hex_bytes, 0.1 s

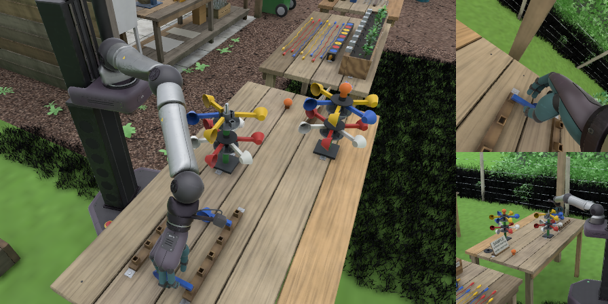R -110 754 377, 6 100 -3, -45 0 -89, 27, tips 15 26 124, 24 67 125, 7 67 125, -10 40 66, -21 39 59. Base. Camera 827, 1 66 75, 100 -2 0

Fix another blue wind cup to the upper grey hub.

80080185A8007FE81CB87800800800800800800800800800800800800800800800800800800
